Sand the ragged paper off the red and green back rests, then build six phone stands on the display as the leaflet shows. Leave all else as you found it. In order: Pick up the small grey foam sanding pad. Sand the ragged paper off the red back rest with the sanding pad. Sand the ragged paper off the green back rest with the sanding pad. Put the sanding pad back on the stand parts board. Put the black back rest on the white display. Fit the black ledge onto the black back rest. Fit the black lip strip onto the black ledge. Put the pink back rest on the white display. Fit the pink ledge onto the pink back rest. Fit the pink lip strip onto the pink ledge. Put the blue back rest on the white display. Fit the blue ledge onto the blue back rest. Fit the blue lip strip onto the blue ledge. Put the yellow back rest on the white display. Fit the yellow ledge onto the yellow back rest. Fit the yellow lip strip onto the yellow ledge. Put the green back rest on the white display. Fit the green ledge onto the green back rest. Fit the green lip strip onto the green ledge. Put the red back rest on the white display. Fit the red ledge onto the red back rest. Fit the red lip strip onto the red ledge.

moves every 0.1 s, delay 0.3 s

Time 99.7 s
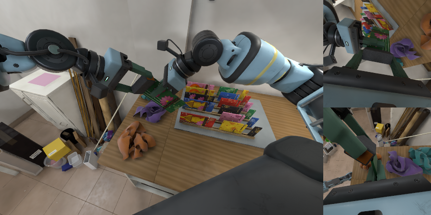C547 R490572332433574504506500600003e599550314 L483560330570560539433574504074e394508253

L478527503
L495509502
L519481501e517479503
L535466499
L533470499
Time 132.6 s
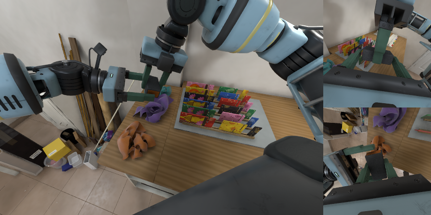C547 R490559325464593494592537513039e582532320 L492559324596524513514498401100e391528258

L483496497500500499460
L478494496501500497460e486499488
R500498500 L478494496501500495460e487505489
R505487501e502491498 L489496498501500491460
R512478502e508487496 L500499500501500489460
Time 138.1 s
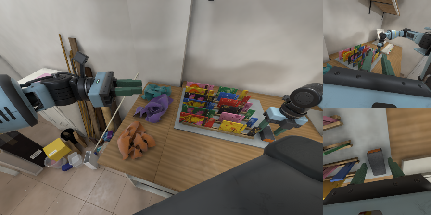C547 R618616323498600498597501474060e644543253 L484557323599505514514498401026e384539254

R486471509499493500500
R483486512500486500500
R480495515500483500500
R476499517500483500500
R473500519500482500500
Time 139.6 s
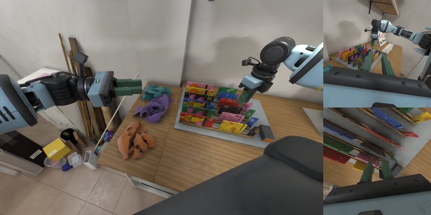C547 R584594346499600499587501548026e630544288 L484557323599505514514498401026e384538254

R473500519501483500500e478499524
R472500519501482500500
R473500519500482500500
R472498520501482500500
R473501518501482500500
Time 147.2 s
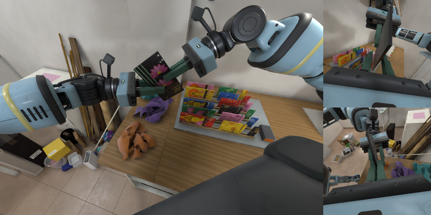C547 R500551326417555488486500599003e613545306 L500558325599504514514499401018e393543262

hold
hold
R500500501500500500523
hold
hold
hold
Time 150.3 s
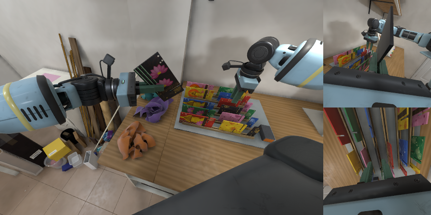C547 R581598350500600500526500597026e628546290 L500559325599504514514499401003e393542262

hold
hold
R499508499
R499515498
R500519499
R500519500
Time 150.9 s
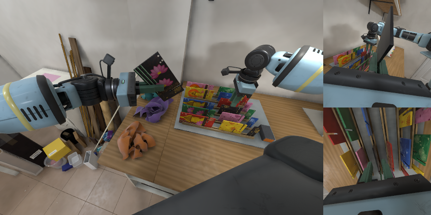C547 R582602350500600500526500597026e628547290 L500558325599504514514499401003e393542262

R500518500
R500515500
R500508500
hold
hold
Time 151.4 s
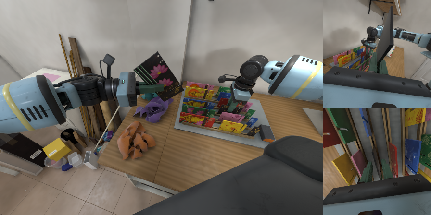C547 R582612350500600500526500597026e628549290 L500559325599504514514499401003e393542262

R500500500500500500474
hold
hold
hold
hold
hold
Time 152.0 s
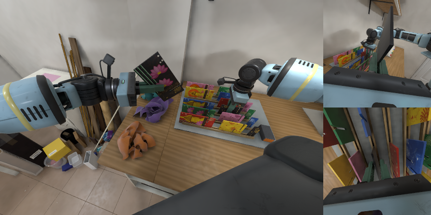C547 R581613350500600500526500597005e628549290 L500559325599504514514499401003e393542262

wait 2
R500489501
R501478501
R501468501
R500461500
R498454499
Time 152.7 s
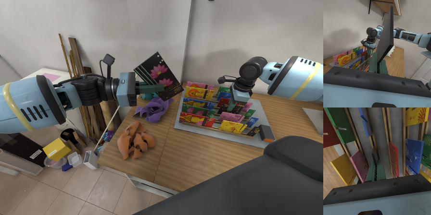C547 R582608350500600500526501597003e628549290 L500558325599504514514499401003e393542262

R496452498e497488505
R491459497498503502500
R487468496496506504500
R486478495493509506500
R486484495492512509500
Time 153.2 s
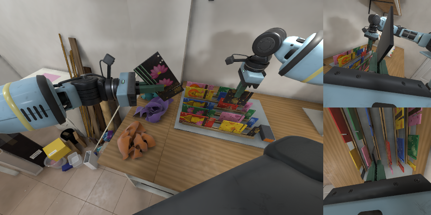C547 R580585349498600499527501596003e628543291 L500558325599504514514499401003e393542262

R485485495492513510500
R483485493492512509500
R481485493492512509500
R480485494491513510500
R480484494491513510500
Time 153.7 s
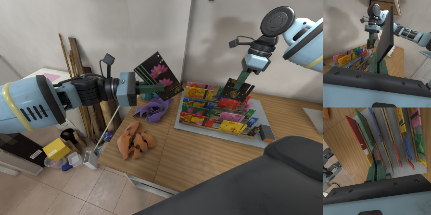C547 R571574346482598487545520587003e625542294 L500558325599504514514499401003e393542262

R479484494492513509500
R479484494492513509500
R480483494492512510500
R480483494491512510500
R480483494491513510500
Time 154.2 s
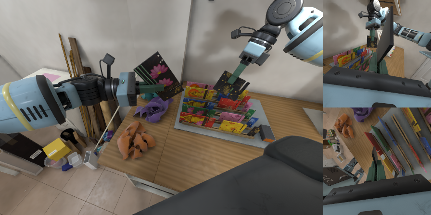C547 R560566343461590480560542569003e624542296 L500558325599504514514499401003e393542262

R480483495492513510500
R480483495492513509500
R480483495492513509500e503497497
R480483495492512510500e505497494
R481483495492512510500
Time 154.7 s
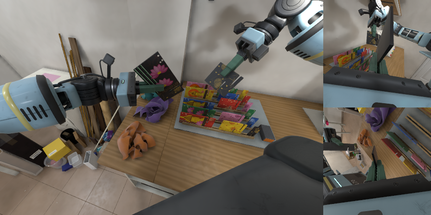C547 R549556340440577478564563545003e624542295 L500558325599504514514499401003e393542262

R482484496491513510500
R484487497491513510500
R486490498493512509500
R483494497495509506500
R478497495497505504500
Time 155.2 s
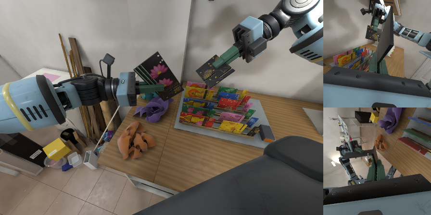C547 R538547337422561484559579517003e627541292 L500558325599504514514499401003e393542262

R477503496
R480508497
R488506498
hold
hold
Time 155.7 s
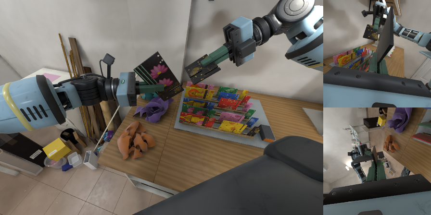C547 R527547335417555488554584508003e626542293 L500558325599504514514499401003e393542262

hold
R494504498
R488509497500501499500
R485511497
R485510498
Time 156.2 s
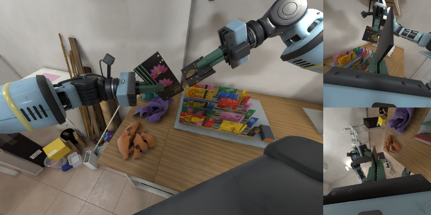C547 R525548335417555488554584508003e625543294 L500558325599504514514499401003e393542262

R485510498
R487509498
R493505499
hold
hold
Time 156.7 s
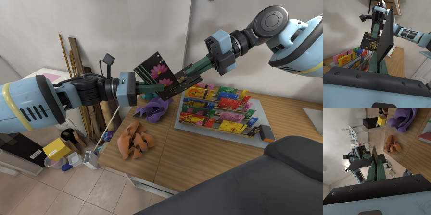C547 R517554333418556489555583508003e622544297 L500558325599504514514499401003e393542262

R497503499
R493506499e498497502
R492506499e497498503
R492505499
R492506499
R493505499
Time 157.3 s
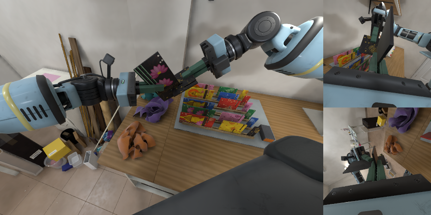C547 R515556333418556489555583508003e621544298 L500558325599504514514499401003e393542262

R496503499
hold
R500500500
hold
R499501500
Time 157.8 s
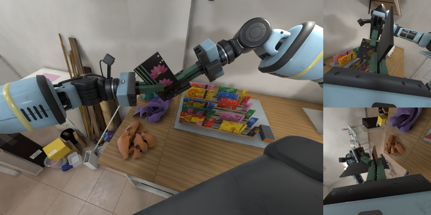C547 R512558333418556489555583508003e620545299 L500559325599504514514499401003e393542262

R494504499
R489508498
R487509498
R487509498
R489508499
R492506499
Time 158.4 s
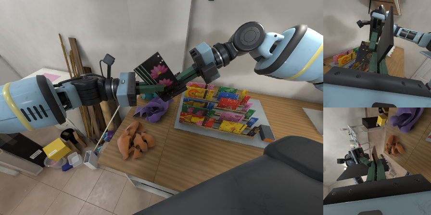C547 R508561332418556489555583508003e618546301 L500559325599504514514499401003e393542262

R494504498500500500500 L502498500
hold
R496503498
hold
hold
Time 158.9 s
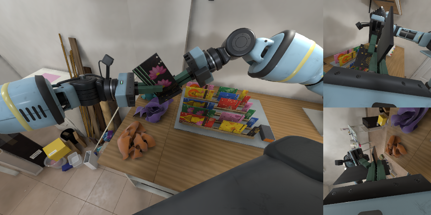C547 R505563332417555488554584508003e616546302 L499559325599505514514499401003e392542262

R499501499
R502499499
R504498499
R505497500
hold
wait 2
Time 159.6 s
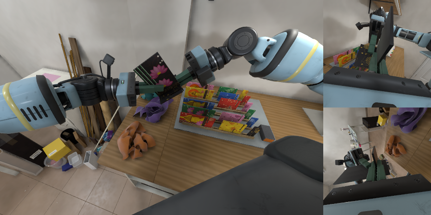C547 R506562332417555489554584508003e617546302 L500558325599504514514499401003e393542262

R502499500500500500523
hold
hold
R500500500
hold
hold
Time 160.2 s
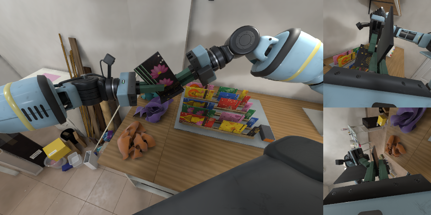C547 R507562332417555489555583508026e618546301 L500558325599504514514499401003e393542262

R506496501
R517489503
R529485503500500499522
R538486502500500498500
R542496500500502494500
R542510497500505488500
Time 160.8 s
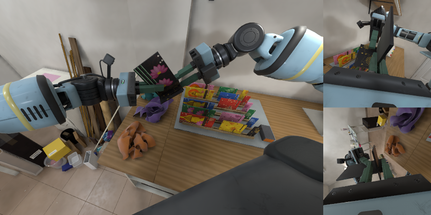C547 R512559333417555489555583508027e621545298 L500559325599504514514499401003e393542262

R542520494499506484500
R544524492499507483500
R546526492500507482500
R547526492500506482500
R547525492499506482500
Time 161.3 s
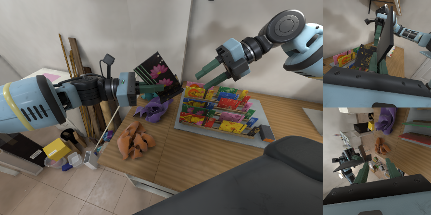C547 R535562331429570494570571502048e632543285 L500559325599504514514499401003e393542262

R547524492499507483500
R548524492500507483500
R548524492500506482500
R548524492499506482500e508501480
R548523492499507483500e507502480
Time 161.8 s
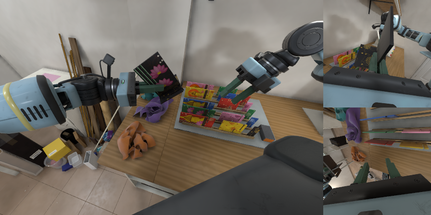C547 R561576327456590502589544491048e639541271 L500559325599504514514499401003e393542262

R545522492500507483500
R541520492500506482500
R534520493499505485500
R527520496500504490500
R519522497500502494500
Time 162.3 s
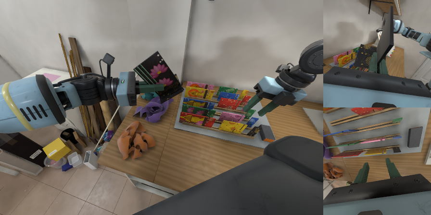C547 R587589322487599505597513480048e642541260 L500558325599504514514499401003e393542262

R511523497
R505518498
R502508500
hold
hold
